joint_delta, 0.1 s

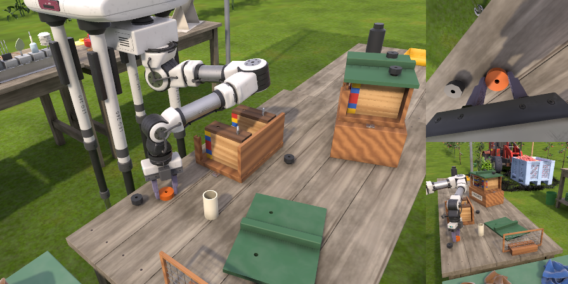R joints -17 97 96 127 88 81 100, 503 -279 16, 0 0 -100, 50 87 0, 45. Torso joints 571. Base. Camera 1127 -766 672, -55 64 -53, 77 63 -5

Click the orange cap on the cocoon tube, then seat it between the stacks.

R493513474496473513504490 B500500500
